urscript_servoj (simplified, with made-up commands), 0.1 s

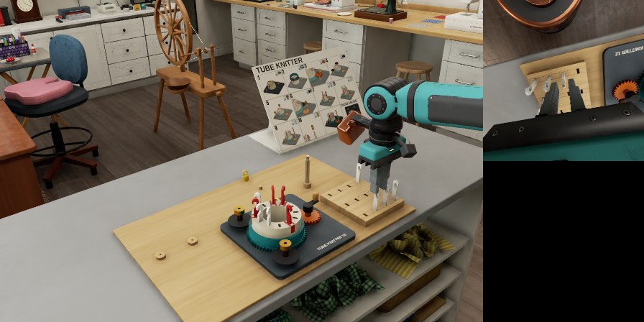R joints -2 -20 118 0 82 6, 454 17 100, 0 0 -100, 6 100 0, 19. Camera -82 839 674, 71 -54 -46, -63 -78 -5
servoj([-0.0436, -0.3430, 2.0514, -0.0015, 1.4313, 0.1087])
rq_move(211)

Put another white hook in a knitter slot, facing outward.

servoj([-0.0435, -0.3400, 2.0738, -0.0015, 1.4056, 0.1087])
